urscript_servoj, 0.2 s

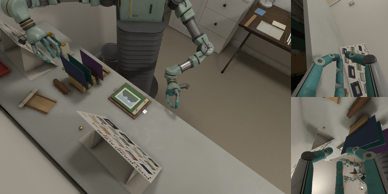R joints 82 83 -62 89 -98 102 14, 470 -484 285, 36 46 -81, -79 61 -1, 40, tips 0 -28 147, 24 14 147, -24 14 146. L joints 54 37 -94 100 120 77 94, 651 162 78, 100 -6 -8, 8 10 99, 11, tips 0 24 146, 7 -4 146, -7 -3 146. Torso joints 362. Base. Camera 1176 -181 968, -55 16 -82, 11 99 12
servoj([1.4378, 1.4552, -1.0877, 1.5466, -1.7076, 1.7730, 0.2385]) # right
rq_move(184) # right
set_thumb([0.000, -0.028, 0.147]) # right
set_index([0.024, 0.014, 0.147]) # right
set_middle([-0.024, 0.014, 0.146]) # right
servoj([0.9508, 0.6500, -1.6334, 1.7371, 2.0991, 1.3474, 1.6321]) # left
rq_move(236) # left
set_thumb([0.000, 0.024, 0.146]) # left
set_index([0.007, -0.004, 0.146]) # left
set_middle([-0.007, -0.003, 0.146]) # left
set_torso([0.362])
set_base([0.000, 0.000, 0.0000])

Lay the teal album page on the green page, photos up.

servoj([1.4352, 1.4476, -1.0901, 1.5340, -1.7110, 1.7693, 0.2336]) # right
rq_move(183) # right
set_thumb([0.000, -0.028, 0.146]) # right
set_index([0.025, 0.015, 0.147]) # right
servoj([0.9523, 0.6437, -1.6340, 1.7237, 2.1054, 1.3389, 1.6375]) # left
rq_move(240) # left
set_thumb([0.000, 0.025, 0.146]) # left
set_index([0.005, -0.003, 0.145]) # left
set_middle([-0.006, -0.003, 0.146]) # left
set_base([-0.036, 0.033, -0.0566])
